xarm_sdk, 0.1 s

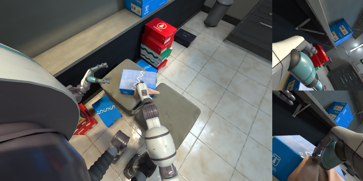R 514 226 524, 41 43 -81, 56 58 59, 0, tips 21 52 151, 33 65 155, 5 63 154. L 410 434 649, 78 -63 -2, -63 -78 3, 119, tips 21 13 152, 30 -130 154, 6 -130 154. Base. Head 37 65. Camera 225 37 1208, 34 26 -91, 61 -79 0
right.set_servo_cartesian([513.5, 225.7, 524.0, 144.0, -0.1, 136.3])
right.set_gripper_position(0)
right.move_thumb(20.9, 52.4, 151.5)
right.move_index(33.2, 65.4, 155.3)
right.move_middle(5.1, 63.4, 153.5)
left.set_servo_cartesian([410.3, 434.2, 648.6, 125.5, -87.6, 15.7])
left.set_gripper_position(850)
left.move_thumb(21.4, 13.5, 151.9)
left.move_index(29.9, -129.5, 153.6)
left.move_middle(5.8, -130.1, 154.5)
base.move(0.0, 0.0, 0.0)
head.move(37.4, 65.1)

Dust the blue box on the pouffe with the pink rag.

right.set_servo_cartesian([484.8, 274.6, 518.9, 144.0, -0.1, 139.3])
right.move_thumb(25.2, 77.2, 140.4)
right.move_index(28.7, 43.9, 145.4)
right.move_middle(6.5, 53.7, 148.8)
left.set_servo_cartesian([410.7, 434.4, 648.2, 125.5, -87.5, 15.6])
